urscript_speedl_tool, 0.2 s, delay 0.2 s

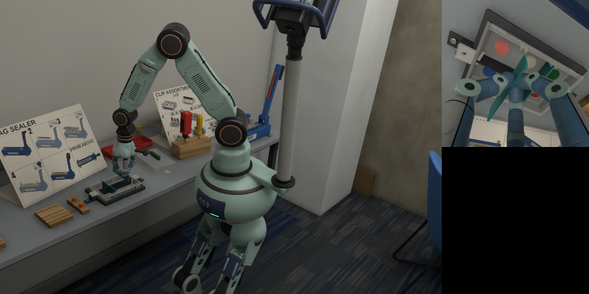R -318 837 1460, -4 100 3, -67 -1 -74, 0, tips 0 -10 146, 5 4 146, -6 4 146. Base. Camera 920, 4 43 90, 100 -8 0

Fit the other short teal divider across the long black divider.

speedl(in_tool([0.000, -0.002, 0.004, 0.00, 0.00, 0.00]), a=5)
rq_move(245)
set_thumb([0.000, 0.000, 0.000])
set_index([0.000, 0.000, 0.000])
set_middle([0.000, 0.000, 0.000])
set_base([0.000, 0.000, 0.00])
